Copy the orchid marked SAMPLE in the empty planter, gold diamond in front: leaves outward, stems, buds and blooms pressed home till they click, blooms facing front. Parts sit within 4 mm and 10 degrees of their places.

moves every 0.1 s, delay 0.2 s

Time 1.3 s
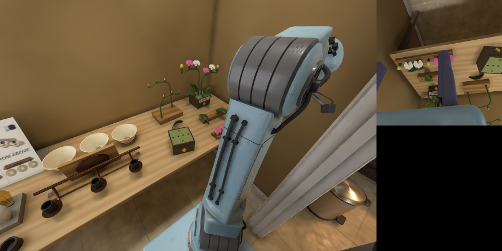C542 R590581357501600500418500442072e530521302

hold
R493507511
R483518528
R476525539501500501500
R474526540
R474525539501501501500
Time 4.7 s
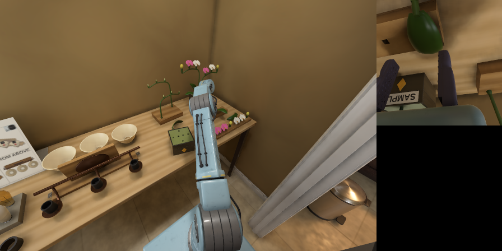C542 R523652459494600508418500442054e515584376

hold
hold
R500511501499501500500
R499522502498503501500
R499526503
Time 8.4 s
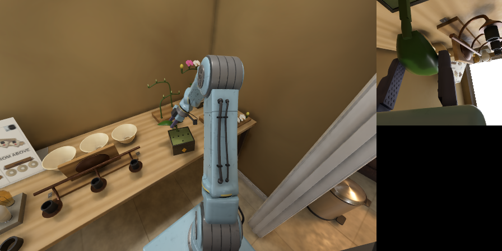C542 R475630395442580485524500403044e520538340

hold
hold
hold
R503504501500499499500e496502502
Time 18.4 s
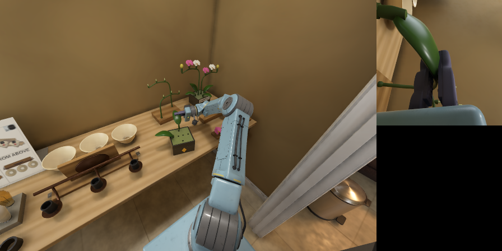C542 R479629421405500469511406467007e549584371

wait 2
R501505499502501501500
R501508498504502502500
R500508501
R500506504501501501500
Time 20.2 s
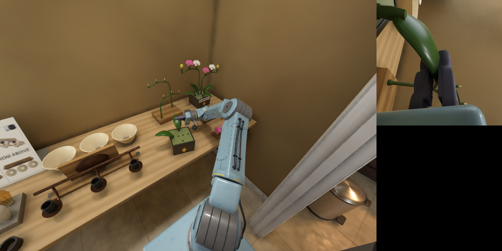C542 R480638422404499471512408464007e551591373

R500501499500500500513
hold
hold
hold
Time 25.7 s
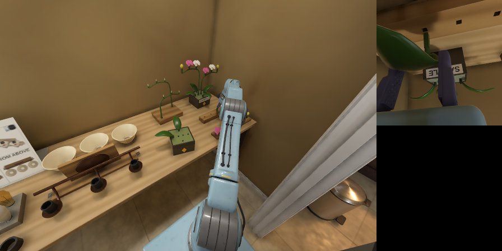C542 R553644468478592532417499444044e546588374

R480481473500503499500
R476481467500503500500
R471483461499503500500
R467488457499504500500
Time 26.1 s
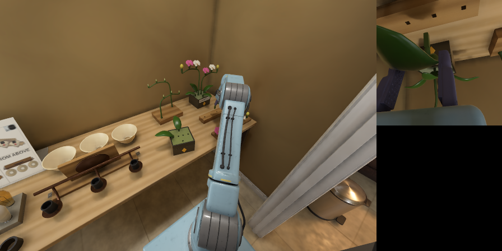C542 R545634458480592533415500448044e541567365

R466495455499504500500
R466499454499504500500
R466500454499504500500
R465500454500504499500
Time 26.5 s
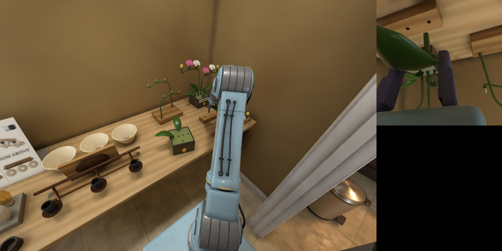C542 R531630439482592533412499453044e533547351

R465500454500504499500
R465500454499504500500
R466500454499504500500
R466500454499504500500
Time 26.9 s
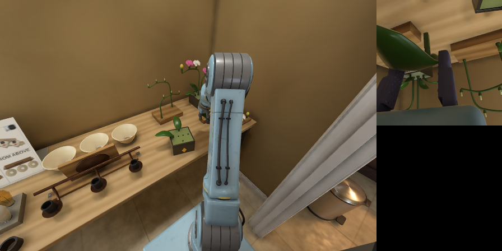C542 R516630418484592535409500459044e524535336

R465500454499504500500
R466501454499504500500
R466501455500504499500
R472507463500503499500
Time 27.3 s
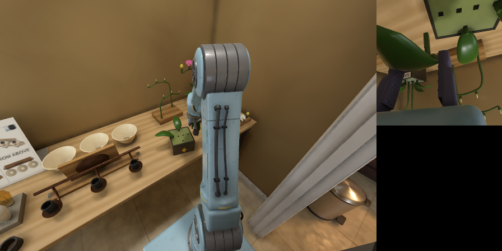C542 R500630398487593535406499465044e515527322

R478514472499502500500
R488511485
hold
R500500499
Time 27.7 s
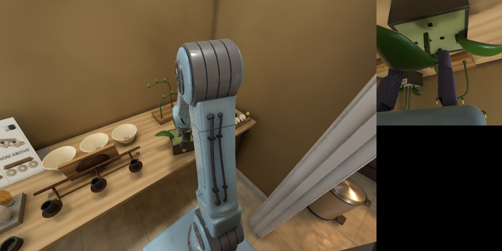C542 R489633383489593535405500469044e508524312

hold
hold
R499502501
R498505502
R498506501
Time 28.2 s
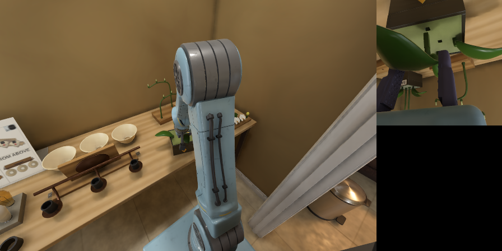C542 R489634383489593535405500469044e508524312

R499506500
R500507500
R500508500
R500515500
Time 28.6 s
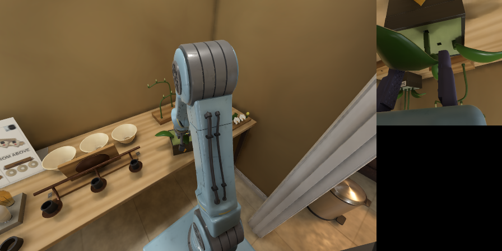C542 R488636383489593535405500469044e507525314

R500522500
R500518500
hold
hold
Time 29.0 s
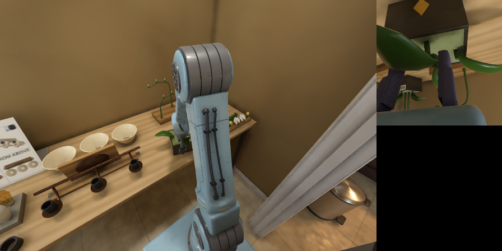C542 R488643383489593535405500469044e506528320

hold
R500501500500500500510
hold
hold
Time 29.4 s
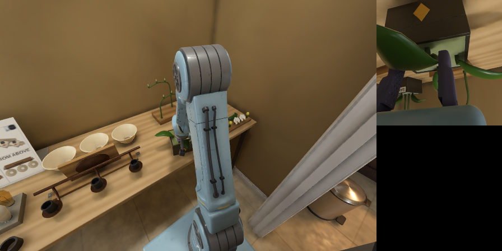C542 R488644383489593535405500469044e506528321

hold
R499499500
R498498499
R499491496
R502476491
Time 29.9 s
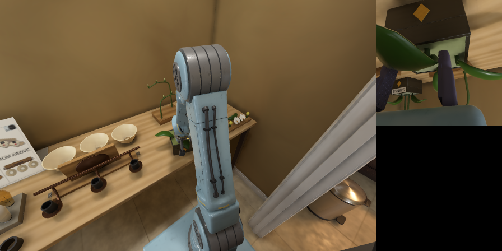C542 R488644383489593535405500469054e506528322

R508470492498497499500
R516479501495490498500e513494487
R523493514492484498500e515502510
R527503522490480498500
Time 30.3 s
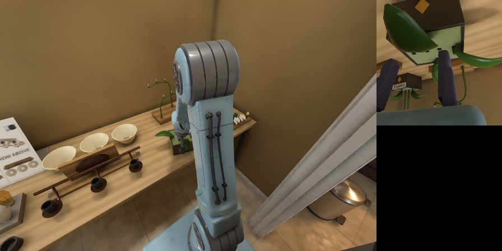C542 R489635380488593534405500468054e508524313

R529508526488478497500
R532510528487475496500
R535511530487473496500
R537511531487473495500
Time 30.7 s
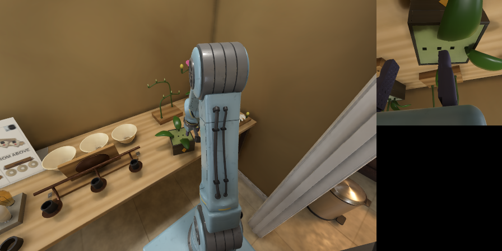C542 R501635388485598516418497443054e514528322

R537511532487473494467
R537511532489473493500
R539511533491473491500
R539510533492473489500
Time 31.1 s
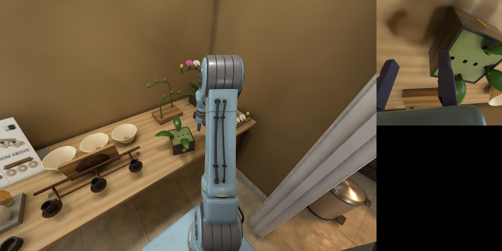C542 R517640402491599491447488416052e521539342

R539510534493472487500
R540511534493472487500
R539510534494473487500
R539510536496473487500
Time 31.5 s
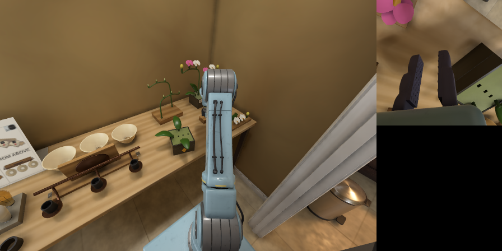C542 R534644417514597479483481403021e523553357

R538510536497473487500
R539510537499472486500
R539509538502472486500
R537509539504472486500
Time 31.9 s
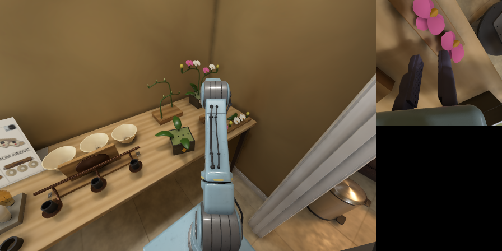C542 R551649432541590483518473405021e524567367

R537509539505472486500
R537509539505472487500
R536509539505472487500
R534513535505477489500
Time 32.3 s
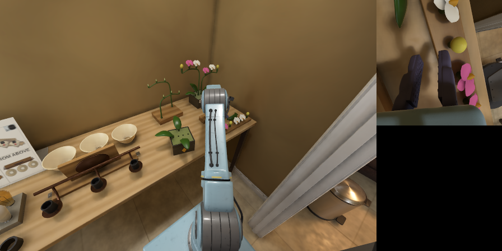C542 R569653449561579507549469419021e526577372

R530515529504483493500
R518510517502490496500
R505503506
hold
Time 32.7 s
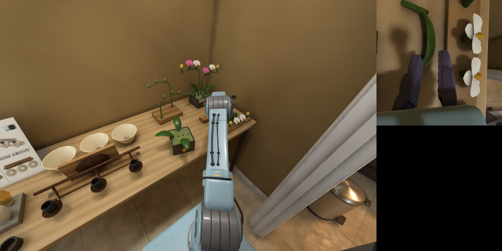C542 R584658464567567533568463437021e532587376

R499500500
R500502500
R507510504501499501500
R516518509502499501500
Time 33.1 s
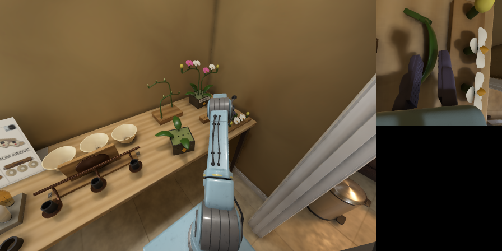C542 R585659465567566535570462439021e533588377

R520521510
R517518510
R510512507
R503506504
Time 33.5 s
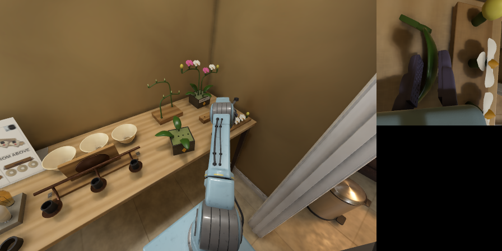C542 R591665468566566537571464439021e538596378

R499501502
hold
hold
R500500500500500500479
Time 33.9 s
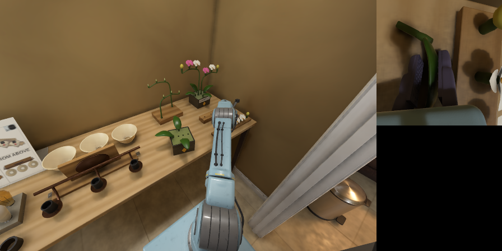C542 R593669470566566537571464439021e540602379

hold
hold
hold
hold
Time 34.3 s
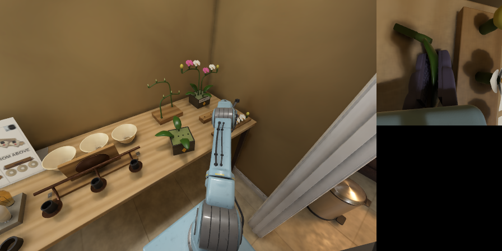C542 R593669471566566537571464439010e540603379

hold
hold
hold
R500488500
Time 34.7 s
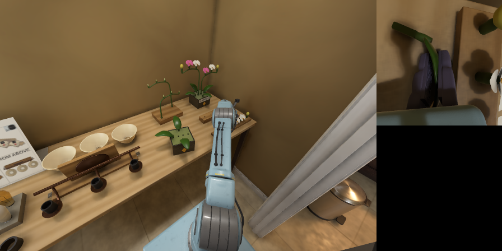C542 R593669470566566537571464439009e540602379

R501474500
R500463498
R499460494
R496458485500502502500
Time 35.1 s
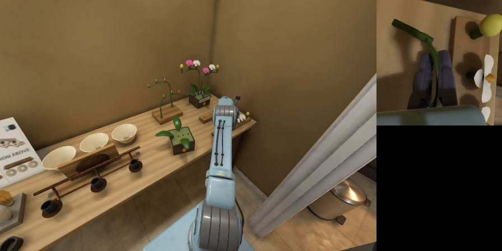C542 R593661470566566537571464439008e540599378

R491464475501506506500
R483479469502513513500
R475495468503519519500
R472503469504522522500
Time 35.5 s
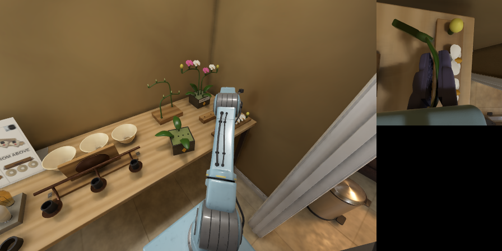C542 R590645462563569534569469434008e539581373

R470503468504523524500
R467502467503524524500
R464501467502524523500
R461499467500524522500
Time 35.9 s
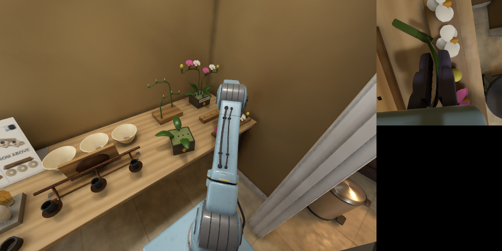C542 R578645448546586521550494413008e539568366

R459497466498525523500
R456495467497525523500
R455493467497525522500
R454490467496525522500
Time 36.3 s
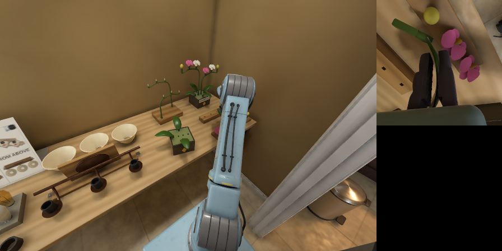C542 R561644434520598509515506401008e540557358

R453488467494525522500
R453486468492526522500
R454485470492525521500
R455483471491525521500
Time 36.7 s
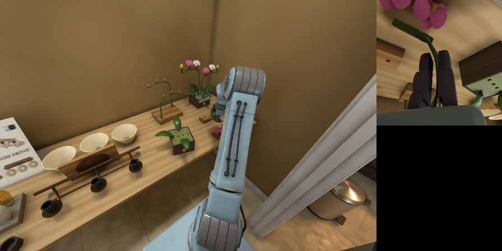C542 R541640419489599500477498403008e541548350

R456481473491525521500
R458480476490525520500
R460478478490525520500
R464477482490525520500
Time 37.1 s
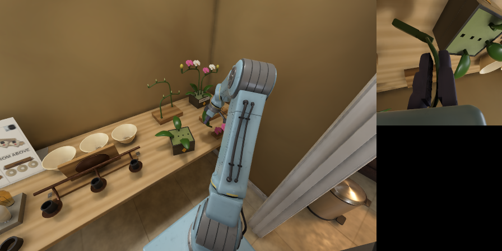C542 R522632407459591498447474419008e541541341

R467476485490526520500
R471476490490526520500
R476475494492526520500
R485471499496525520500
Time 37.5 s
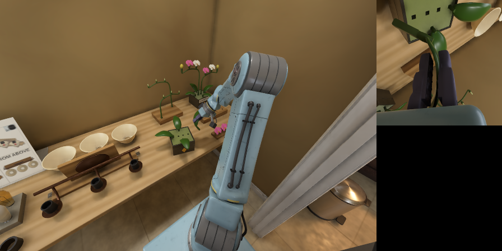C542 R506621399435575506433446448008e540534332

R492466503500525520500
R497468508503524518500
R501477511504520515500
R503504511503513510500
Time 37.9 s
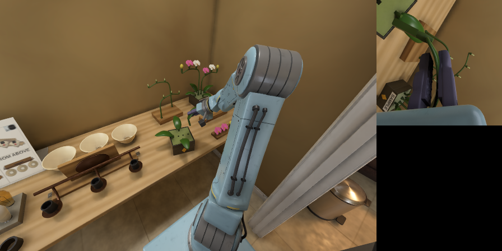C542 R500608399422554531439425476008e538529322

R503531511502506505500
R502546511
R501549510e522526537
R501548508
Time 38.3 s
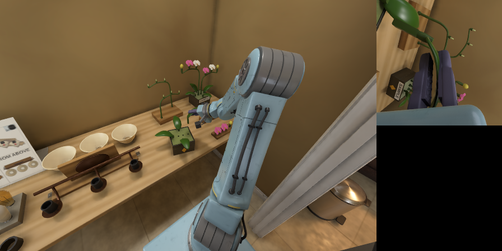C542 R501613404422542545445418482008e541530323

R501543506
R500527502
hold
hold
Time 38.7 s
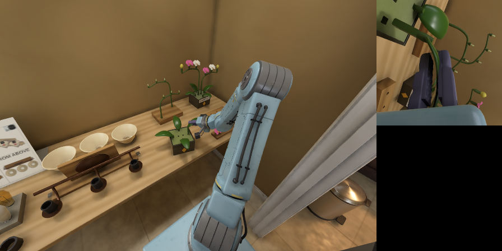C542 R501633407422542546446418482008e549542339

hold
R500501501504499501500
R500502501508498503500
R501502501510497504500
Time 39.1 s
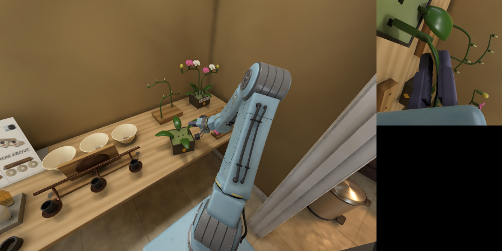C542 R502634408422542546445418481008e550543340

R501502500509497504500
R500505500505498503500
R500508500502500501500
R500508500
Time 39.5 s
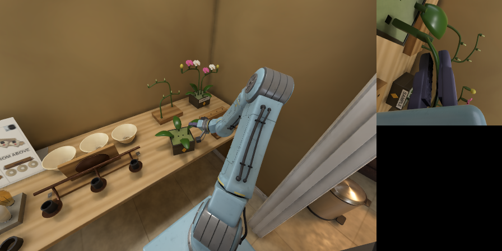C542 R502635408418532548451419469008e555547343

R500507500
R500505500
hold
hold
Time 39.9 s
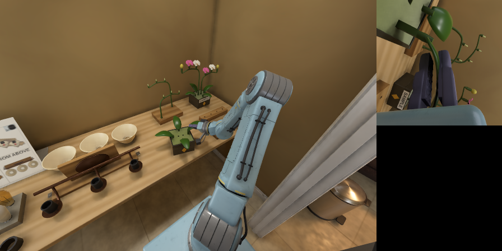C542 R502638408418531548451419468008e557550345

hold
R500511499
R499520499
R499516499
R500505499
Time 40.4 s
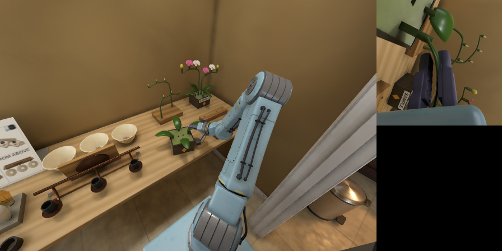C542 R502640408418531548451419468008e558552347

hold
hold
R499501499499499500513
hold
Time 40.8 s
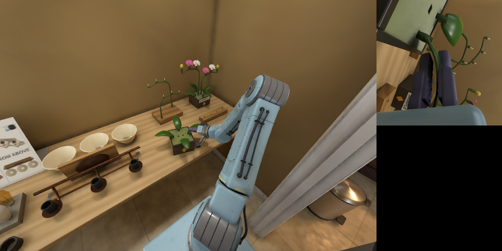C542 R502644408418530549451419468008e559555349

hold
hold
R501499500
R501498499
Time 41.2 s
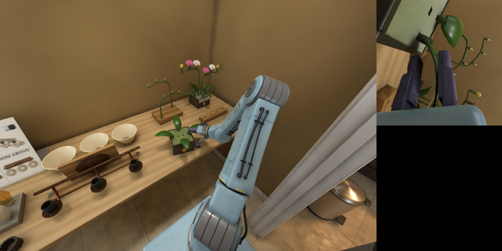C542 R502644407418531548451419468021e559555349

R509495494
R522490487e513490482
R530485480498502500500
R527482476495504500500
